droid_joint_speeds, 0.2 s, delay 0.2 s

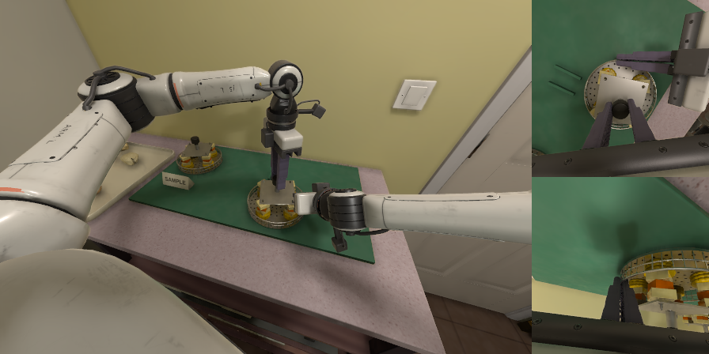R joints 105 1 -121 95 -138 41 -87, 546 147 29, 61 45 -65, -60 80 0, 3. L joints 104 42 -95 92 -79 95 11, 492 218 103, 0 0 -100, -64 -77 0, 30. Torso joints 366. Base. Head 32 39. Camera 143 45 432, 66 41 -63, 52 -85 0

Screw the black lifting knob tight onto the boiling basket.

[0.00, 0.00, 0.00, 0.00, 0.00, 0.00, 0.00, 1.00, -0.10, 0.03, 0.15, 0.03, -0.08, 0.08, -2.04, 0.86, 0.000, 0.000, 0.000, 0.00, 0.00, 0.00]
